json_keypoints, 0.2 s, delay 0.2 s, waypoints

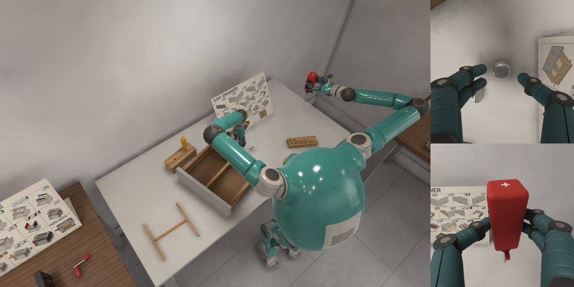R 550 -328 335, 92 26 -29, 28 -96 3, 34, tips 0 -21 142, 12 30 148, -12 30 148. L 514 136 56, 0 0 -100, 100 1 0, 46, tips 0 32 146, 12 -31 147, -12 -31 147. Base. Camera -384 637 1403, 56 -22 -80, -38 -92 -2
{"right": {"points": [438.9, -359.0, 369.6, 542.2, -302.0, 334.6, 557.2, -354.2, 335.9], "thumb": [0.0, -21.3, 141.7], "index": [11.5, 30.1, 147.8], "middle": [-11.5, 30.2, 147.7]}, "left": {"points": [513.9, 136.3, 175.5, 546.5, 136.6, 55.4, 480.6, 136.2, 55.6], "thumb": [0.0, 32.1, 145.6], "index": [11.5, -30.6, 146.7], "middle": [-11.5, -31.4, 146.8]}, "base": [0.0, 0.0, 0.000]}

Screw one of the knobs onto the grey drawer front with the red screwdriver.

{"right": {"points": [438.6, -358.8, 369.6, 543.9, -308.7, 334.8, 554.8, -346.9, 335.9], "thumb": [0.0, 17.8, 116.7], "index": [11.5, -9.9, 131.8], "middle": [-11.5, -9.8, 131.7]}, "left": {"points": [513.7, 135.1, 163.9, 542.4, 135.4, 43.9, 484.5, 135.2, 44.0], "thumb": [0.0, 26.7, 145.1], "index": [11.5, -25.9, 146.2], "middle": [-11.5, -26.2, 146.2]}, "base": [0.0, 0.3, 0.000]}
